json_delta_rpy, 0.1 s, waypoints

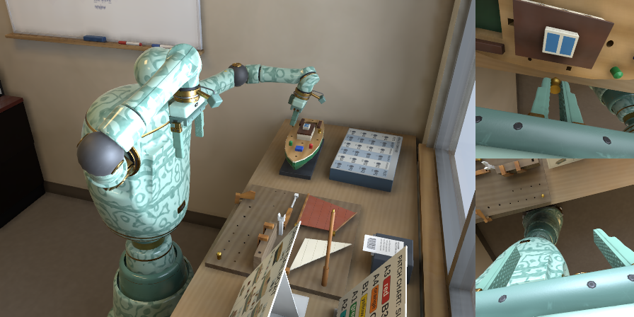R 303 -199 1279, 0 0 -100, 0 -100 0, 110. L 409 590 998, -23 -2 -97, -2 -100 2, 14. Base. Camera 745 -1089 1800, -29 82 -50, 94 33 -1

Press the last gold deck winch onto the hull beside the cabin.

{"right": {"position": {"x": -0.5, "y": 0.2, "z": 0.1}}, "left": {"position": {"x": 3.7, "y": 43.8, "z": -22.3}, "rotation": {"roll": 0.7, "pitch": 0.0, "yaw": 1.6}, "grip": 0.00}, "base": {"forward": 0.0, "left": -0.2, "turn_left": 0.0}}
